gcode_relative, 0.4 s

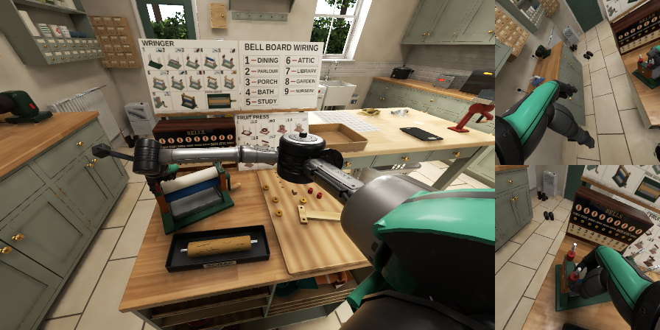R 577 18 194, 14 28 -95, 90 -45 0, 8, tips 16 29 124, 16 58 126, 7 45 63, -10 43 56, -22 42 51. L 420 338 505, 0 0 -100, -100 0 0, 96, tips 15 12 123, 21 -106 124, 4 -106 125, -13 -107 122, -28 -104 102. Base. Head -29 35. Camera 90 -43 574, 70 -40 -59, -49 -87 1

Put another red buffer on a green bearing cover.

T1 G91 G1 X0.0 Y0.0 Z0.0 A0.0 B0.0 C0.0 S10.2
T1 M100 (thumb) -0.9 -19.1 4.9
T1 M100 (index) -2.7 16.4 6.1
